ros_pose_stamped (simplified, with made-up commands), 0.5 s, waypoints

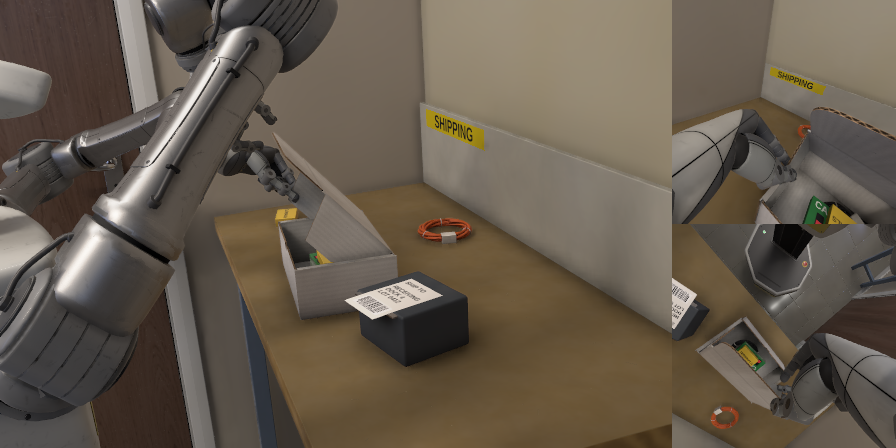R 520 131 282, 85 -1 -53, -51 22 -83, 15, tips 15 28 134, 16 73 136, 7 47 80, -11 44 71. L 623 217 139, 35 -65 -67, -88 -47 -1, 0, tips 16 -37 136, 18 -57 136, 7 -47 74, -11 -44 66. Base. Camera -45 -881 506, 53 78 -32, 81 -59 -9
right_pose: {position: {x: 0.5197, y: 0.1308, z: 0.2815}, orientation: {x: -0.541, y: 0.685, z: -0.307, w: 0.378}}
right_gripper: {position: 0.0151}
right_thumb: {thumb_x: 0.0149, thumb_y: 0.0284, thumb_z: 0.1342}
right_index: {index_x: 0.0161, index_y: 0.0729, index_z: 0.1358}
right_middle: {middle_x: 0.0070, middle_y: 0.0465, middle_z: 0.0798}
right_ring: {ring_x: -0.0107, ring_y: 0.0437, ring_z: 0.0711}
left_pose: {position: {x: 0.6225, y: 0.2170, z: 0.1394}, orientation: {x: 0.783, y: -0.472, z: 0.348, w: 0.206}}
left_gripper: {position: 0.0000}
left_thumb: {thumb_x: 0.0162, thumb_y: -0.0371, thumb_z: 0.1360}
left_index: {index_x: 0.0177, index_y: -0.0570, index_z: 0.1361}
left_middle: {middle_x: 0.0070, middle_y: -0.0471, middle_z: 0.0740}
left_ring: {ring_x: -0.0108, ring_y: -0.0444, ring_z: 0.0657}
base: {forward: 0.0000, left: 0.0000, turn_left: 0.000}

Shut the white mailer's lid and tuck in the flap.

right_pose: {position: {x: 0.5336, y: 0.1242, z: 0.2620}, orientation: {x: -0.534, y: 0.697, z: -0.302, w: 0.372}}
right_gripper: {position: 0.0070}
right_thumb: {thumb_x: 0.0159, thumb_y: 0.0334, thumb_z: 0.1342}
right_index: {index_x: 0.0172, index_y: 0.0636, index_z: 0.1359}
right_middle: {middle_x: 0.0069, middle_y: 0.0467, middle_z: 0.0800}
right_ring: {ring_x: -0.0107, ring_y: 0.0437, ring_z: 0.0703}
left_pose: {position: {x: 0.6226, y: 0.2167, z: 0.1387}, orientation: {x: 0.783, y: -0.473, z: 0.346, w: 0.207}}
left_gripper: {position: 0.0002}
left_thumb: {thumb_x: 0.0182, thumb_y: -0.0472, thumb_z: 0.1336}
left_index: {index_x: 0.0188, index_y: -0.0498, index_z: 0.1340}
left_middle: {middle_x: 0.0070, middle_y: -0.0471, middle_z: 0.0741}
left_ring: {ring_x: -0.0108, ring_y: -0.0444, ring_z: 0.0658}
